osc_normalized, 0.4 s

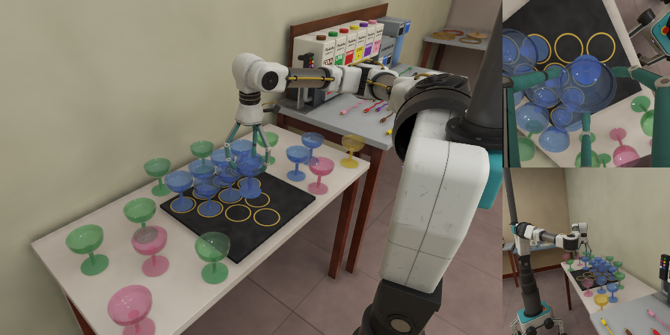R 488 -295 205, -1 0 -100, -24 97 0, 85, tips 0 -49 199, 42 24 199, -43 25 199. Base. Camera 76 495 771, 38 -74 -55, -89 -46 0

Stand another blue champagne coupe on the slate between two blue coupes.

[0.111, 0.108, -0.299, -0.001, -0.004, 0.025, 0.20, 0.000, 0.000, 0.000, 0.000, 0.000, 0.000, 0.000, 0.000, 0.000, 0.000, 0.000, 0.000]
